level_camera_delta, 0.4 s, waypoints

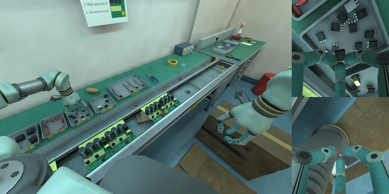R 297 373 200, -12 99 6, 81 14 -58, 17, tips 0 -17 146, 14 8 147, -14 8 147. L -417 542 442, 0 100 0, -63 0 78, 10, tips 0 16 132, 13 -8 131, -7 -4 131. Base. Head 22 42. Camera 671, 0 69 72, 100 -1 0

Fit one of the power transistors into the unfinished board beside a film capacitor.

R490487507505496509499i500500500m499501500 L577455477498526495490t500496498i498503498m502501498 B500500500 E500500
